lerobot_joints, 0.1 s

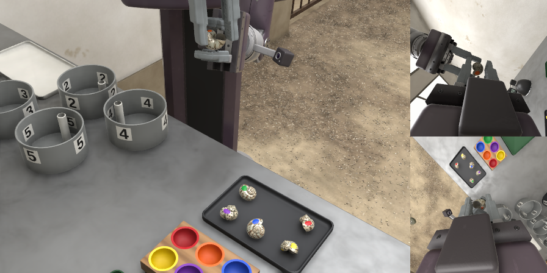R joints -14 21 9 90 -2 44 6, 527 -80 292, 27 5 -96, 16 -99 0, 32. L joints -32 22 82 56 0 -98 -95, 509 -88 274, 76 -47 46, 43 -17 -89, 33. Torso joints 740. Camera 1082 -180 571, -76 12 -63, 15 99 0
{"right_j1.pos": -13.8, "right_j2.pos": 20.7, "right_j3.pos": 8.8, "right_j4.pos": 90.5, "right_j5.pos": -1.6, "right_j6.pos": 43.9, "right_j7.pos": 5.6, "right_grip.pos": 34, "left_j1.pos": -31.6, "left_j2.pos": 22.2, "left_j3.pos": 82.0, "left_j4.pos": 56.4, "left_j5.pos": -0.4, "left_j6.pos": -97.8, "left_j7.pos": -94.6, "left_grip.pos": 35, "t1.pos": 740.1}

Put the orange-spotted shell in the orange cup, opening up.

{"right_j1.pos": -13.8, "right_j2.pos": 20.6, "right_j3.pos": 8.8, "right_j4.pos": 90.5, "right_j5.pos": -1.6, "right_j6.pos": 43.9, "right_j7.pos": 5.7, "right_grip.pos": 29, "left_j1.pos": -31.3, "left_j2.pos": 20.6, "left_j3.pos": 84.7, "left_j4.pos": 58.6, "left_j5.pos": -0.6, "left_j6.pos": -100.6, "left_j7.pos": -94.6, "left_grip.pos": 35, "t1.pos": 740.1}
